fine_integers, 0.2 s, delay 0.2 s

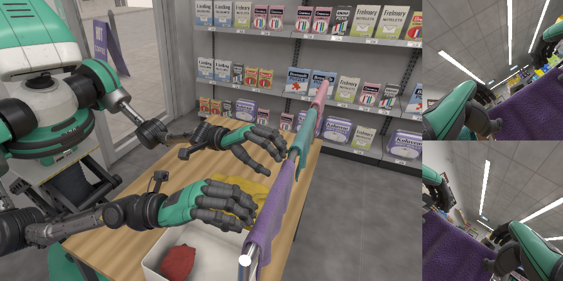R 813 -144 323, 91 21 -37, 36 8 93, 42, tips 15 18 125, 21 76 125, 4 75 125, -12 76 122, -27 79 109. L 815 25 320, 90 -21 -38, -37 8 -92, 43, tips 15 -18 124, 21 -75 126, 4 -76 125, -13 -76 122, -28 -78 110. Base. Camera 904 -418 666, -40 74 -55, 89 46 -2
81337,-14425,32343,13307,16766,11393,4245,1504,1817,12450,2084,7579,12529,406,7546,12521,-1238,7598,12183,-2696,7857,10917,81523,2528,32005,-13436,16903,-11324,4282,1499,-1775,12433,2135,-7528,12565,365,-7585,12538,-1259,-7590,12161,-2784,-7802,10956,0,0,0

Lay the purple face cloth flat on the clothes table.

83094,-14093,31533,13320,16766,11396,4128,1490,1800,12448,2081,7457,12528,404,7526,12516,-1243,7637,12180,-2796,7757,10917,83233,1838,31149,-13441,16902,-11327,4107,1492,-1807,12432,2135,-7428,12565,364,-7503,12539,-1264,-7630,12158,-2777,-7850,10958,-18,4,0
